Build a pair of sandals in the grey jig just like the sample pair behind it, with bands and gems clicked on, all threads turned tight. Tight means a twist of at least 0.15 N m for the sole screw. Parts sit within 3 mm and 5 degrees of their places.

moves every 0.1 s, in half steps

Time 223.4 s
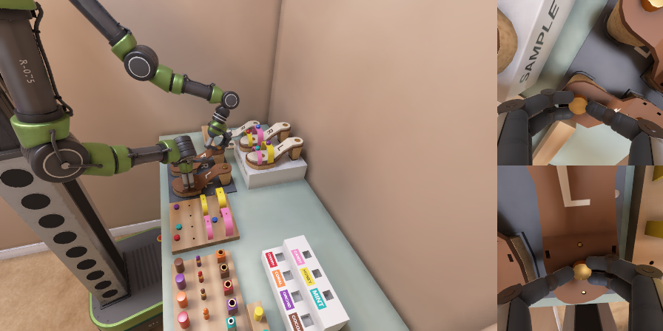C540 R445673427500600499522499402014t500484628i512516630m488516630e398581354 L473659470501600500422501438014t500515627i512484630m488485629e408567470

R500502500502614498500 L498502500502616502500t500490495i500510495m500508496
R500500500504582499500t500503499i500497499m500497499 L498500502502586502500t500496498i500504498m500504498
R500496502t500499500i500501500m500501500 L498498500t500501500i500499500m500499500
R498496500502494500500t500498500i500502500m500502500 L498498500502496502500t500502500i500498500m500498500
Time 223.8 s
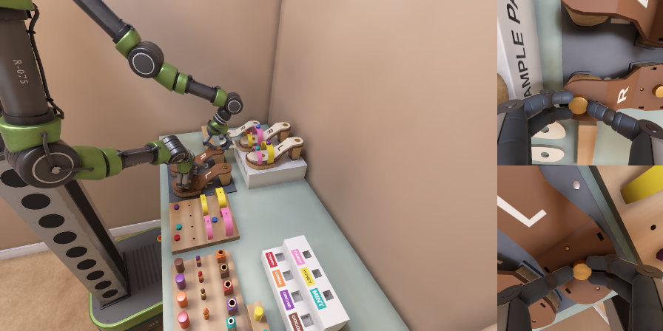C540 R446673427500600500479500402017t500483628i512517630m488517630e396580348 L473659470501600500403500477017t500517628i512482630m488484630e414563468

R498498502500448500500t500497500i500503500m500503500 L498498500502448500500t500503500i500498500m500497500
R498500502500414500500t500497500i500503500m500503500 L498500500502412500500t500503500i500497500m500497500
R498500502500388500500 L498500500500386500500
R496500501502370500500t500498500i500502500m500502500 L498502500500372500500
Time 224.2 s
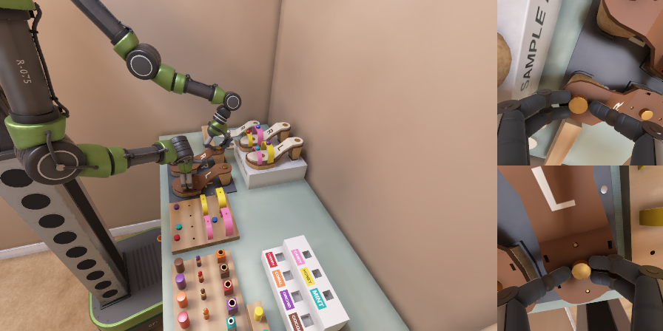C540 R445672427500600499525499403023t500480628i512520630m488520630e397580351 L473658469500600501424501436023t500520628i512479630m488481630e410565469

R498500502502360500500t500498501i500502500m500502500 L500500498498362500500t500501500m500498500
R496500499502356500500t500498501 L500500498498358500500t500502501i500499500m500498500
R498500500500356500500 L498500498498356500500
R496500497500356502500 L498500500498356498500t500502501m500498500
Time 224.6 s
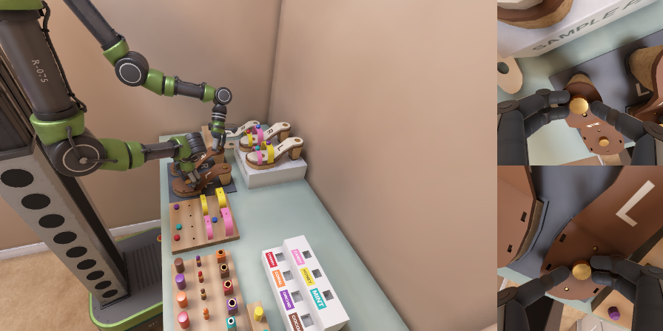C540 R445672427501600501586499449027t500478629i512521630m488522630e404582360 L473658469500600501491501400026t500522629i512479630m488479630e397572471

R498502498498356502500 L498502500498356498500
R498502498498356502500 L498502500498356498500m500499501
R498502498498356500500 L498502500498356498500
R498502498498358500500t500505500i500495500m500495500 L500504500500358498500t500496500i500505500m500504500
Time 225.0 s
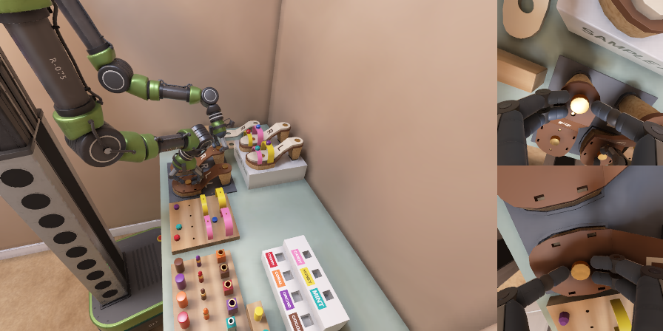C540 R445672427501600501596499527027t500478629i512521630m488522630e412582369 L473659470499600501565501424027t500522629i512479630m488478631e382578468

R498504498498366500500 L500504500500366498500t500496501m500505500
R498504498498376502500t500505500i500495500m500495500 L500506498500376498500t500496501m500505500
R500504498498404502500t500499500i500495500m500495500 L500506498501404496500t500502501i500505500m500505500
R500504500498440500500t500503499i500498499m500498499 L500506500501442496500t500500501i500501500m500500499
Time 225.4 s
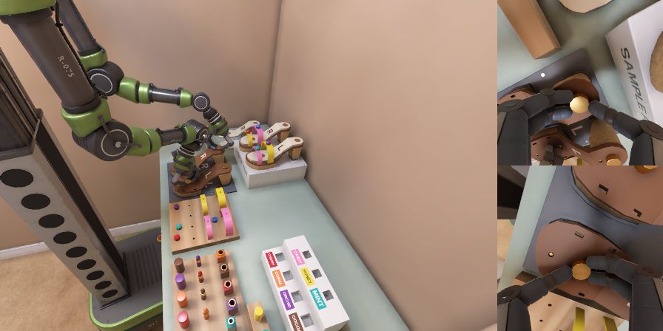C540 R445672427500600501561500579018t500481629i512516631m488517631e414581374 L473659470500600500598500479019t500519629i512483631m488484631e374580465

Rt500509495i500495497m500495497 L500506500500474498500t500494497i500504498m500503498
Rt500514492i500492495m500491495 Lt500488493i500508496m500507496
Rt500514492i500490495 Lt500486491i500510494m500510495
Ri500490495m500489495 Lt500489494i500509496m500509496
